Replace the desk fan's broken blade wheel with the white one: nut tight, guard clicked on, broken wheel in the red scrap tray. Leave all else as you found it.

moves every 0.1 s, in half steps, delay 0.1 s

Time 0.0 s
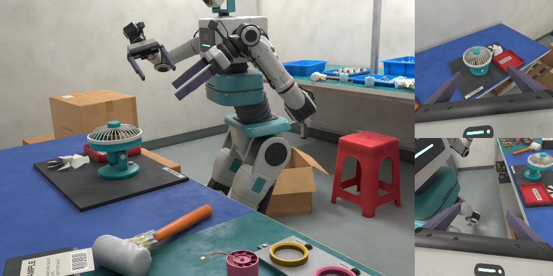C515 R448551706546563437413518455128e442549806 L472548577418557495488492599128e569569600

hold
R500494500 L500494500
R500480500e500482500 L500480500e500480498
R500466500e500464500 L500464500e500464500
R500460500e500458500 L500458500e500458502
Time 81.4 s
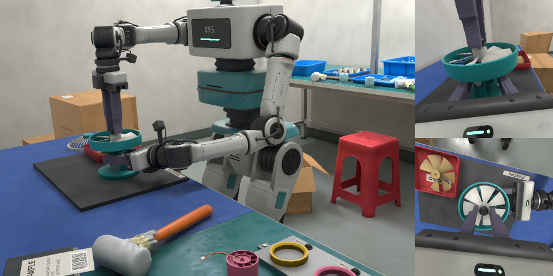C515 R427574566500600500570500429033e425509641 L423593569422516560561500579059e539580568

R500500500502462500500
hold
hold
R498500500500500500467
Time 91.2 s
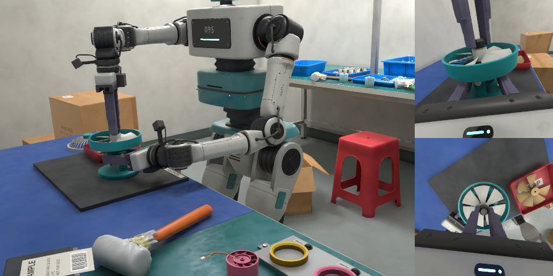C515 R427574566500600500514500599025e425511641 L423593569422516560561500579059e539580568

R500500500500606500500
R500500500502600500500
R500500500500562500500
R500500500500520500500
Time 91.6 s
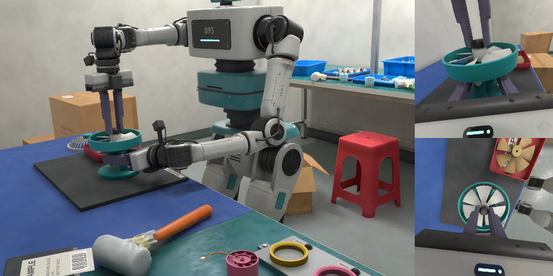C515 R427574566500600500581500559025e425512640 L423593569422516560561500579059e539581568

hold
hold
R500500500500500500510
R500500500500500500508
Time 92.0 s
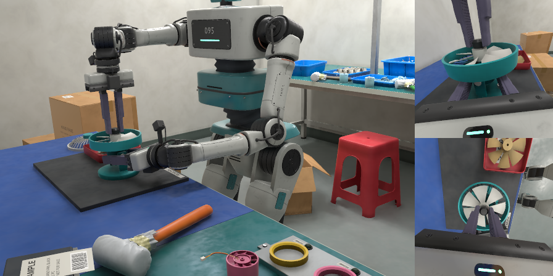C515 R427574566500600500586500551025e425512641 L423593569422516560561500579059e539581568

hold
hold
R498500500500476500500
R498500500502432500500
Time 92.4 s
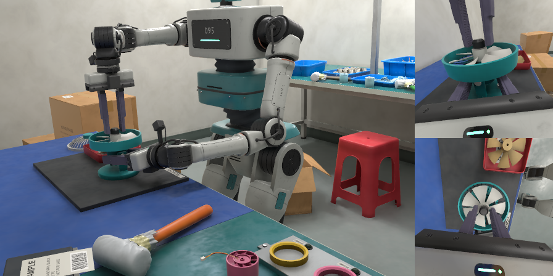C515 R427574566500600500584500554033e425512641 L423593569422516560561500579059e539581568

R500502498502402500500
R500502498500394500500
R500500500500394500500
R500500500500394500500
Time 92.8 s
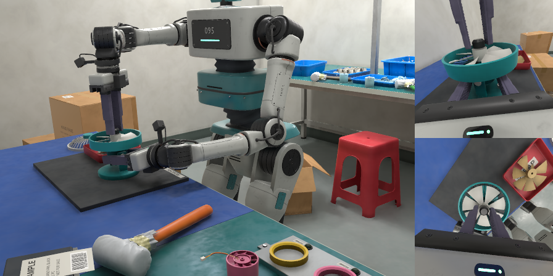C515 R427574566500600500528500596033e426511640 L423593569422516560561500579059e539581568

R500500500500392500500
R498500500500392500500
R498500498500394500500
R500502498502394500500
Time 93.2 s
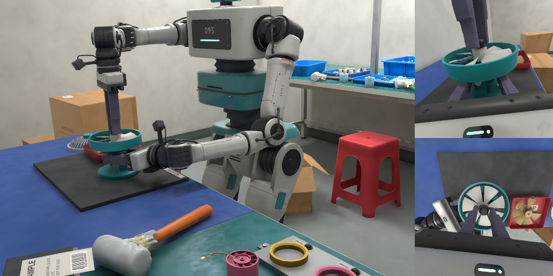C515 R427574566499600500449500586033e425511641 L423593569422516560561500579059e539581568

R500502500502394500500
R500500500500392498500
R500500500500392498500
R500500500500394500500
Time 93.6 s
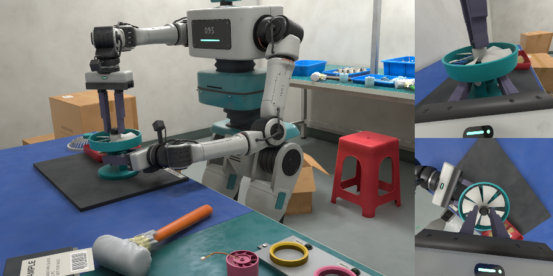C515 R427574566500600500402500521033e425511640 L423593569422516560561500579059e539581568

R500500500500394500500
R498500500502392500500
R498502500502392500500
R500502498500394500500
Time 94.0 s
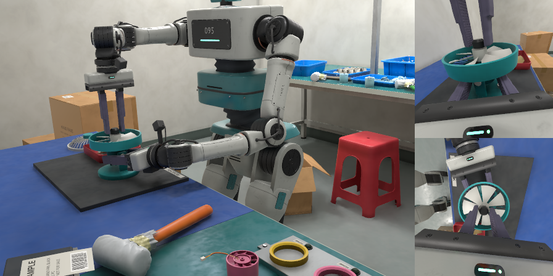C515 R427574566500600500418500443033e425510641 L423593569422516560561500579059e539581568

R500500498500394500500
R500500500500392500500
R500500500502392500500
R498500500502394500500
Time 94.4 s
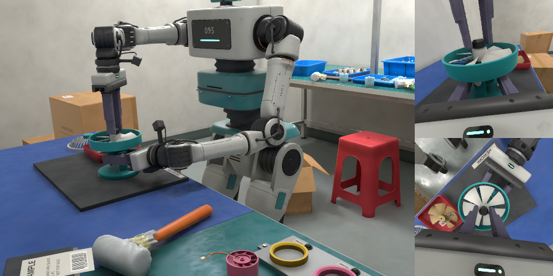C515 R427574566499600500486500401033e425510641 L423593569422516560561500579059e539581568

R500500500500394498500
R500500500500394498500
R500502498500418500500
R500502498500460502500
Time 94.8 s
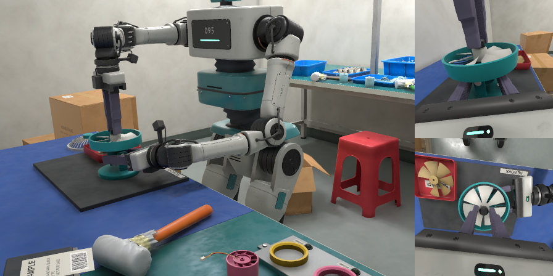C515 R427574566500600500554500416033e425510641 L423593569422516560561500579059e539581568

hold
hold
R500500500500500500467
hold
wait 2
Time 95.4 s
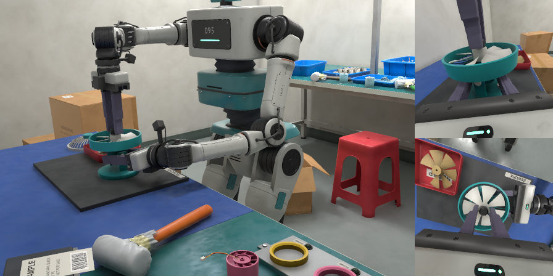C515 R427574566499600500568500427033e425510641 L423593569422516560561500579059e539581568

hold
hold
R500500498500526498500
R500500498500568500500
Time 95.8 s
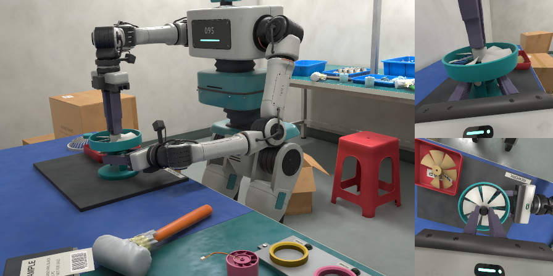C515 R427574566499600500566500425024e425510641 L423593569422516560561500579059e539581568

R500500498500596500500
R500500498500606500500
R498500498498608500500
R498500500498608500500
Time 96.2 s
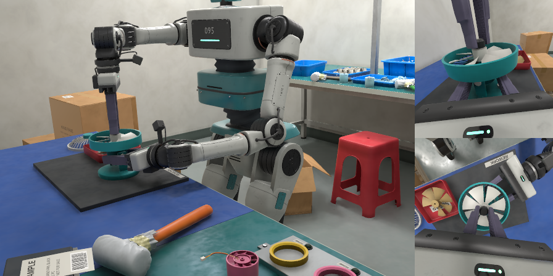C515 R427574566500600500500500400024e426510640 L423593569422516560561500579059e539580568

R498500500500608500500
R500500500498606500500
R500500500498606502500
R500500500500608500500
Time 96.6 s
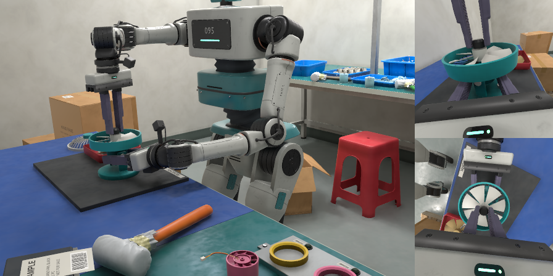C515 R427574566500600500434500425024e425510641 L423593569422516560561500579059e539581568

R500500500500608502500
R500500500500606502500
R500500500500606502500
R500500500500608502500e498508500
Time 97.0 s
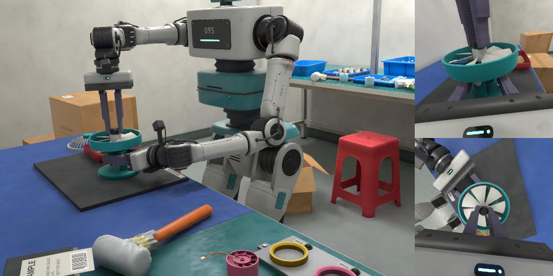C515 R427574566500600500400500497024e425510640 L423593569422516560561500579059e539580568

R500500500500608502500
R500500500500606502500
R500500500500606502500
R500500500500608502500
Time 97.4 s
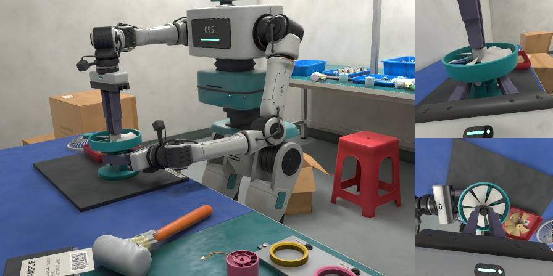C515 R427574566500600500437500578024e425511640 L423593569422516560561500579059e539580568

R500500500500608502500
R500500500500606500500
R500500500500606500500
R500500500500608500500
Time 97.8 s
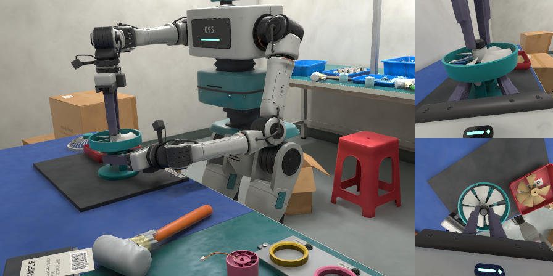C515 R427574566500600500514500599024e425511641 L423593569422517560561500579059e539580568

R500500500500608500500
R500500498500608500500
R500500498500582500500
R500500498500538502500
